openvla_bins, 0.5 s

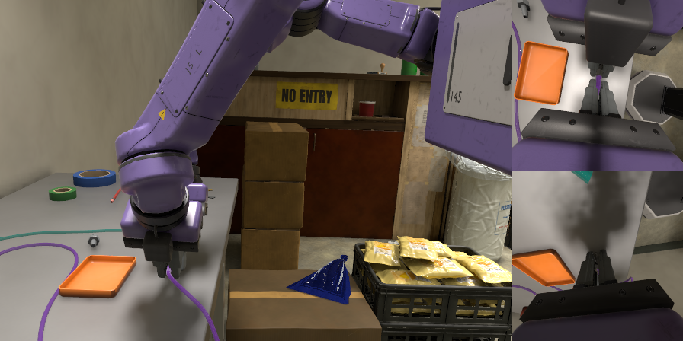R -128 144 641, -2 100 -9, 100 2 3, 11. L -126 140 598, -7 72 69, 100 7 2, 9. Camera 309, 3 -97 -23

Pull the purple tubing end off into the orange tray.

128 128 128 128 128 128 1 128 128 127 128 123 83 0
